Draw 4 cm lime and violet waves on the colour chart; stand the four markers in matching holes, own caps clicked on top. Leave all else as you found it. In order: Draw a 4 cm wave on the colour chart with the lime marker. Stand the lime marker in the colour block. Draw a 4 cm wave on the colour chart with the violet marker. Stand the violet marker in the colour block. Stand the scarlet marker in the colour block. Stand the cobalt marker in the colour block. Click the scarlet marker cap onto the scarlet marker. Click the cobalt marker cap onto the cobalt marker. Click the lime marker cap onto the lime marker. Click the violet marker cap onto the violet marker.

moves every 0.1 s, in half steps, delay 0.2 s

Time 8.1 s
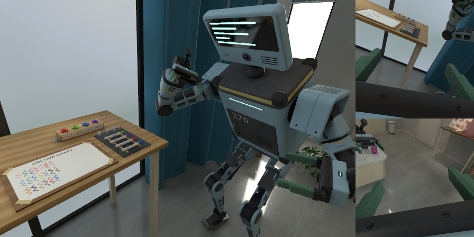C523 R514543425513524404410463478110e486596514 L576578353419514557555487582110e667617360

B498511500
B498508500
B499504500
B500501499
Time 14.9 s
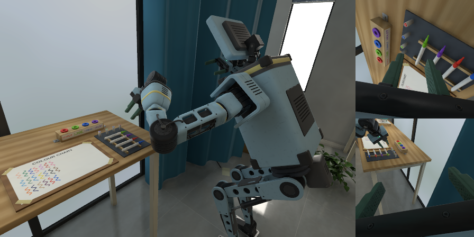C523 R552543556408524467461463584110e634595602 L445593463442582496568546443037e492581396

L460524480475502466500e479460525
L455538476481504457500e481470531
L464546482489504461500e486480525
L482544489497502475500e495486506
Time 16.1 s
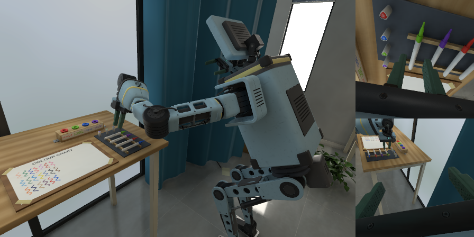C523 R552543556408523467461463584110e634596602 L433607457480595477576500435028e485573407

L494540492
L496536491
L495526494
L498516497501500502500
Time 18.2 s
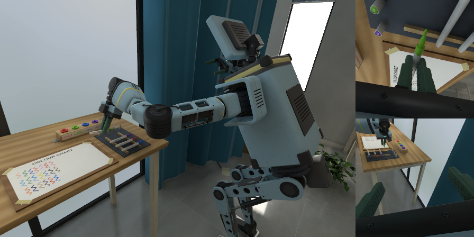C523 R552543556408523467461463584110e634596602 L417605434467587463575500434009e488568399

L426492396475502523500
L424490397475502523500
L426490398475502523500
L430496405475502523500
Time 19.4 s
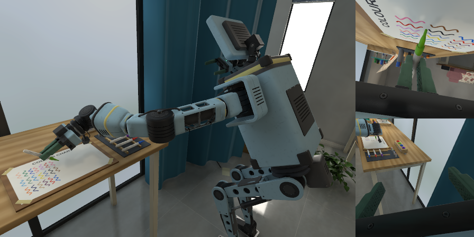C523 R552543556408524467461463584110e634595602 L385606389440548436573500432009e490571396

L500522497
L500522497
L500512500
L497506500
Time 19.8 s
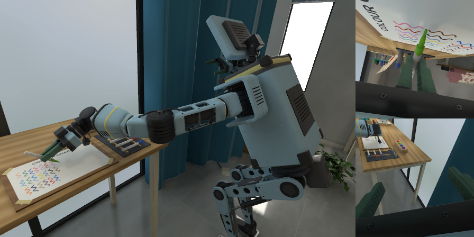C523 R552543556408523467461463584110e634595602 L385608389440549436573500432009e490571396

L492502499499500498500
L489500498
L491500502
L495500504
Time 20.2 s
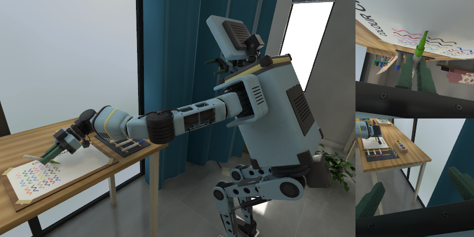C523 R552543556408523467461463584110e634595602 L385610389440549436573500432009e489572398

L498500507
L499500508
L501500512
L502500513
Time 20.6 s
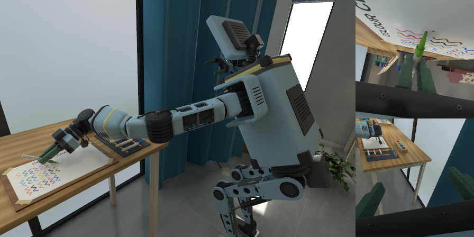C523 R552543556408523467461463584110e634595602 L383610390440549436573500431009e488573400

L501500512
L500500510
L499500508
L495500504
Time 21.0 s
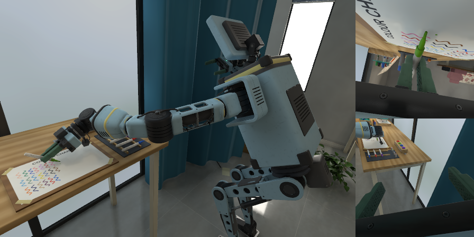C523 R552543556408523467461463584110e634595602 L383610392440549436573500431009e488573400

L493500500
L492500499
L489500498
L488500497
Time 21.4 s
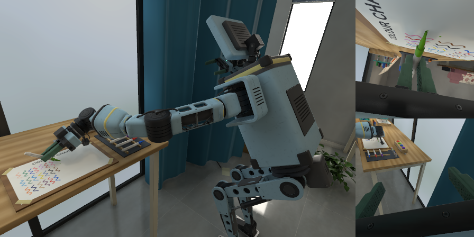C523 R552543556408524467461463584110e634595602 L382610393440549436573500432009e487573403

L489500498
L492500499
L491500502e495492511
L494500505e496490508
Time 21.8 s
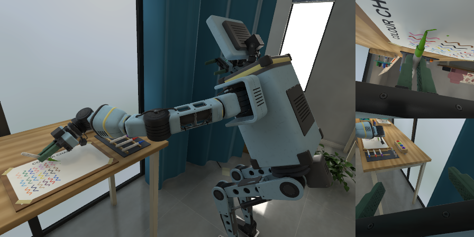C523 R552543556408524467461463584110e634595602 L380610392440549436573500432009e486574406

L498500507e495492506
L500500507e500498503
L502500509
L501500512
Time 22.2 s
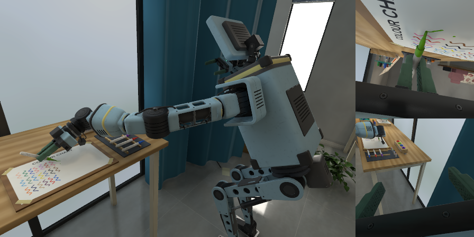C523 R552543556408524467461463584110e634595602 L379610394440549436573500431009e485572407

L502500513
L501500512
L498502507
L495502504
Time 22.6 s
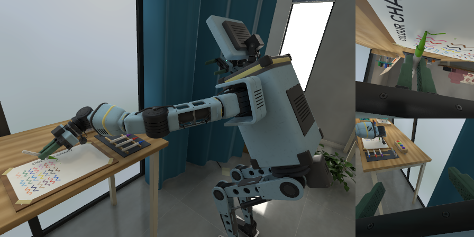C523 R552543556408523467461463584110e634596602 L379610396440549436573500431009e485573408

L492500503e495492511
L490500500e495492514
L490498497e495494514
L493488498e498490507
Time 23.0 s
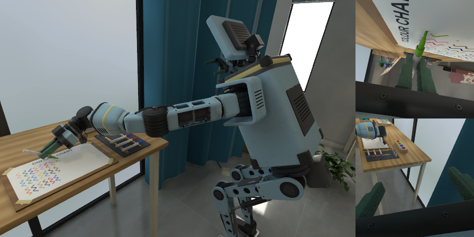C523 R552543556408523467461463584110e634595602 L378610397440549436573500431009e484572410

L497476500e499486498
L500480500e499488496
hold
hold
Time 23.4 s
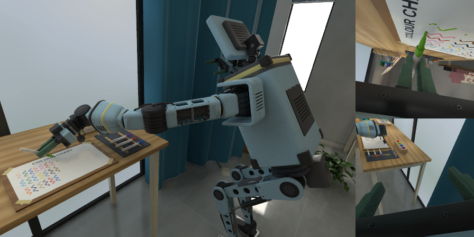C523 R552543556408523467461463584110e634596602 L377607396440549436573500431009e483569411

hold
L502478499501500502500
L502456503504498505500
L506448518515490517500
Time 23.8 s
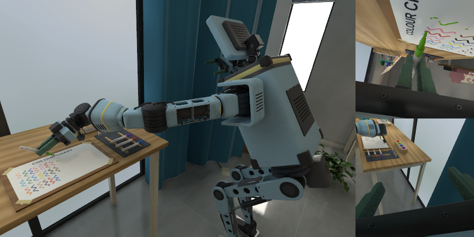C523 R552543556408524467461463584110e634596602 L377605397440549436573500431009e483569410

L510456537525482531500
L514470549535476541500
L516484555543474548500
L517492560545472549500
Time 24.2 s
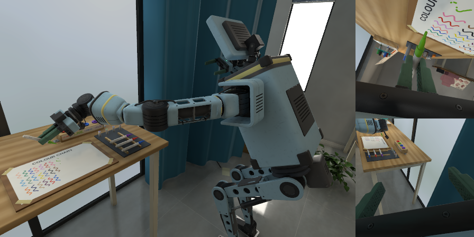C523 R552543556408523467461463584110e634596602 L378596402438547437577522440009e484566408

L517492560545472549500
L517490560545474549500
L517492560547474547500
L517492560550474548500e497500510
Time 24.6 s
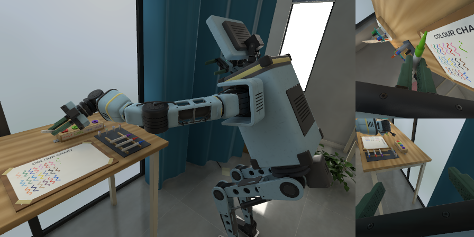C523 R552543556408524467461463584110e634596602 L383593417433544440567570476009e484568408

L517492560550476548500e497498510
L517490557550476548500e495500514
L518490559551476547500e493496518
L517490560553478545500e493494518
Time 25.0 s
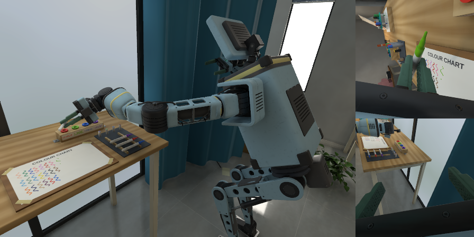C523 R552543556408523467461463584110e634595602 L386592430428540443538591517009e483568410

L515490558555478544500e495490516
L515492558554478543500e492490523
L517492560554480543500e494492522
L517492560555480541500e495492521
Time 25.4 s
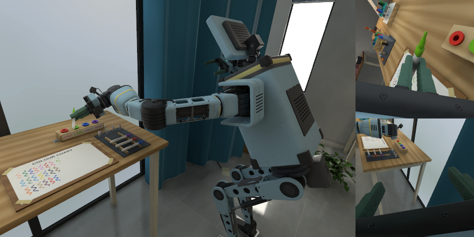C523 R552543556408523467461463584110e634596602 L390590441425538446505585552009e482567413

L517490557555480541500e493490525
L514492557556480543500e495490526
L512494553557482540500e495492526
L504498542553484535500e497494522
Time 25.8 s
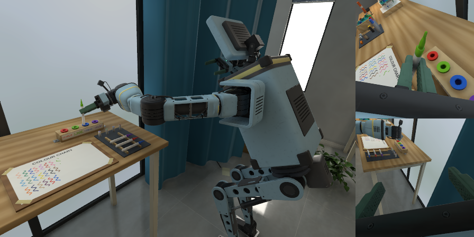C523 R552543556408524467461463584110e634596602 L394588456420534450469547582009e481565420

L497504530547486530500e497498520
L488508514535490524500e498496511
L482510503525494517500e499498506
L488506497513498508500
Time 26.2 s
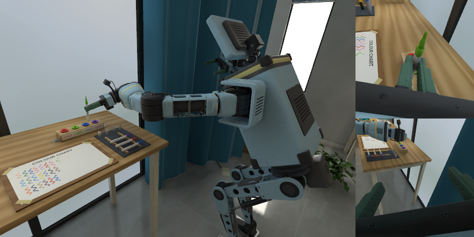C523 R552543556408523467461463584110e634595602 L394588463418532453454511588009e480564423

hold
hold
hold
L500482493492502496500e499482496
